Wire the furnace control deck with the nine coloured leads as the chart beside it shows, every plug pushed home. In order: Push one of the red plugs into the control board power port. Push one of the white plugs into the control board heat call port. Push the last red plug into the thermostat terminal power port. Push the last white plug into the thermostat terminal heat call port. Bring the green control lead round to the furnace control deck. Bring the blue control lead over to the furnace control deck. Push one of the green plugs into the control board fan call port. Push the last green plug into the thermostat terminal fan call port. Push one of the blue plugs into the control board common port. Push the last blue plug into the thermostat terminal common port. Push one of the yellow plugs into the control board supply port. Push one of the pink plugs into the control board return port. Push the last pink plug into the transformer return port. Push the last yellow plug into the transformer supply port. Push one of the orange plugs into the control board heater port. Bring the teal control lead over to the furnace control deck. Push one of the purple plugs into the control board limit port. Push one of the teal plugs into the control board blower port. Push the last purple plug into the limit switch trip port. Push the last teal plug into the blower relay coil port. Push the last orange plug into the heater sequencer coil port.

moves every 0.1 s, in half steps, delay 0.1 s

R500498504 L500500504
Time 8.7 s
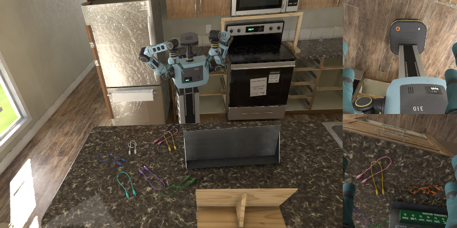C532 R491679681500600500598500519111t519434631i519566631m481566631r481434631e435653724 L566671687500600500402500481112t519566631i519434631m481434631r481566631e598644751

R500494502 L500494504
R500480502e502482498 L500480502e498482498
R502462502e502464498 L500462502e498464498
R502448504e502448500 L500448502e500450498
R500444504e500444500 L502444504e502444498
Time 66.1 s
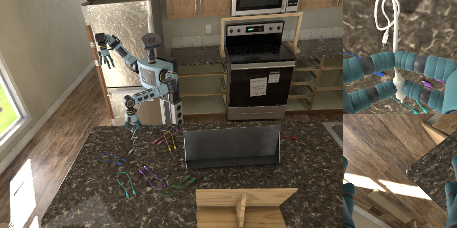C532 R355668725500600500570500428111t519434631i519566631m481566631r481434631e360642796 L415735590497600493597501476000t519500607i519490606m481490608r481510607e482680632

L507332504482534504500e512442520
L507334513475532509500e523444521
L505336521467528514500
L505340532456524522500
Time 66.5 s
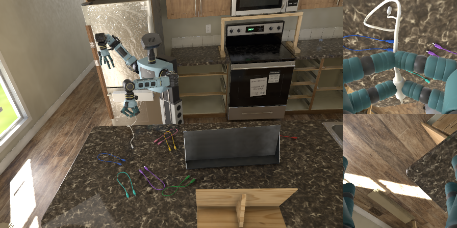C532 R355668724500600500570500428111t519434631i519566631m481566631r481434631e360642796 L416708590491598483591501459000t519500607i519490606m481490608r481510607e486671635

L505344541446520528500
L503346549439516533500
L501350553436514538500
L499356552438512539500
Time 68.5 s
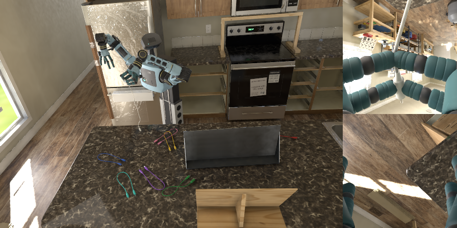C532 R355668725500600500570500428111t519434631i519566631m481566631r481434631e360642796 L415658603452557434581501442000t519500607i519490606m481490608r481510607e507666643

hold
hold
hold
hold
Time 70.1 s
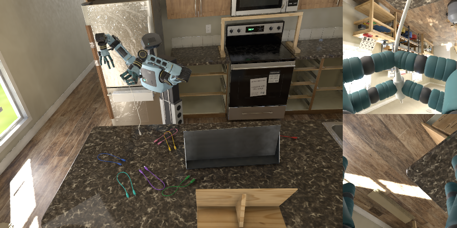C532 R355668725500600500570500428111t519434631i519566631m481566631r481434631e360642796 L415658603452557434581501442000t519500607i519490606m481490608r481510607e507666643

hold
hold
hold
hold
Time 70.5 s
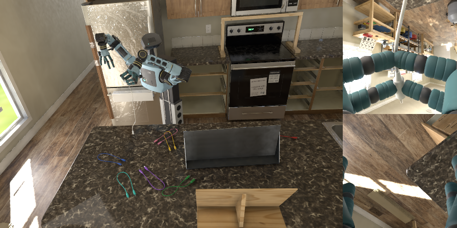C532 R355668725500600500570500428111t519434631i519566631m481566631r481434631e360642796 L415658603452557434581501442000t519500607i519490607m481490608r481510607e507666643

hold
hold
hold
hold
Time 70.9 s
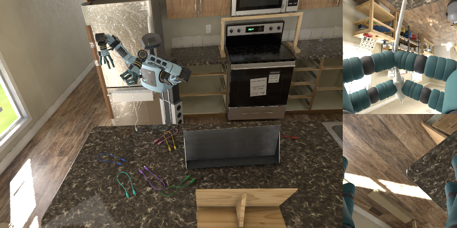C532 R355668725500600500570500428111t519434631i519566631m481566631r481434631e360642796 L415658603452557434581501442000t519500607i519490606m481490608r481510607e507666643

B499501502
B495508510
B487519523
B479531536
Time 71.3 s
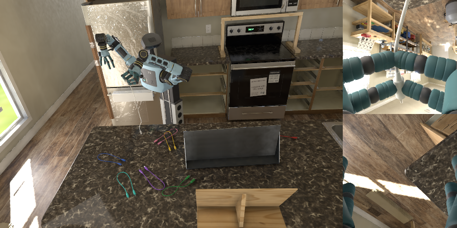C532 R356669723501600500571499430111t519434631i519566631m481566631r481434631e361642794 L419658603454557432583500444000t519500607i519490606m481490608r481510607e510666643

B472540548
B468545556
B465548560
B465548559
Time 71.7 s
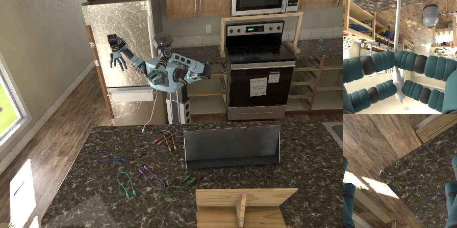C532 R387668704500600500581500442111t519434631i519566631m481566631r481434631e376642778 L467659595464557426590501457000t519500607i519490606m481490608r481510608e545666649

B468545555
B473539548
B479531538
B486520525
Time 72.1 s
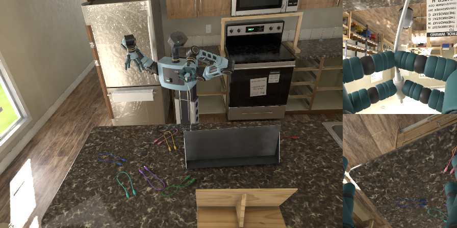C532 R418668691500600500589500455111t519434631i519566631m481566631r481434631e396642761 L514658596476557422596501471000t519500607i519490606m481490608r481510608e584666662

B494509511
B500507507
B504515515
B505528527
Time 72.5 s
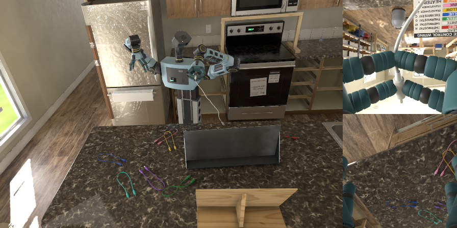C532 R424669688500600500591500459111t519434631i519566631m481566631r481434631e403643756 L524658597480557420597500476000t519500607i519490606m481490608r481510608e595665666

B506539538
B506547546
B507553552
B507555554
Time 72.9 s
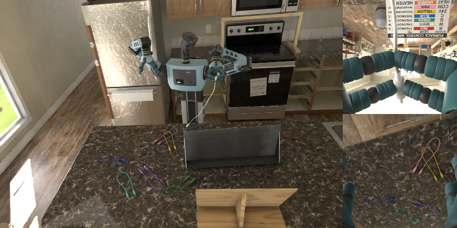C532 R450668668500600500596500471111t519434631i519566631m481566631r481434631e417642736 L560659590489557419599501488000t519500607i519490606m481490608r481510608e618666669

B507555554
B506552551
B506546546
B505538538
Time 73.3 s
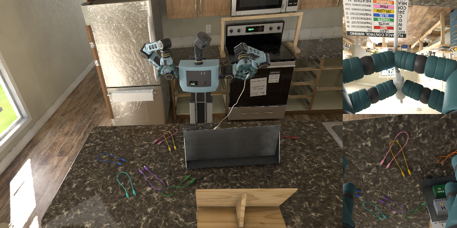C532 R483668648500600500599500486111t519434631i519566631m481566631r481434631e441642710 L605659589502557418600501504000t519500607i519490606m481490608r481510608e650666676

B504529528
B503518517
Lm500520482
hold
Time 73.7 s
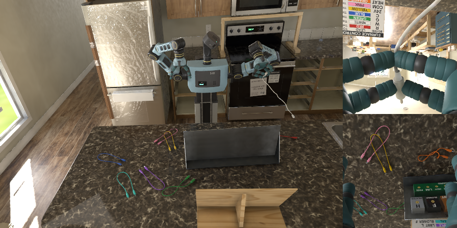C532 R502668641499600500600501493111t519434631i519566631m481566631r481434631e455643698 L627659591508557418599501511000t519500608i519490607m481490608r481510608e668665682

Lr500481482
hold
L511502502500500500500
hold
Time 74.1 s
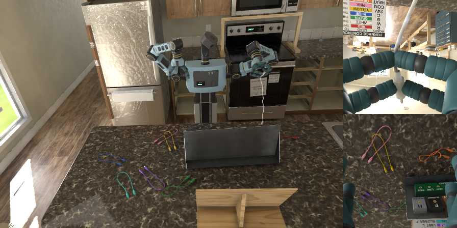C532 R499669642500600500600500493111t519434631i519566631m481566631r481434631e456642697 L624658591509557418599501511000t519500608i519489607m481490608r481510608e668666682

hold
hold
hold
hold
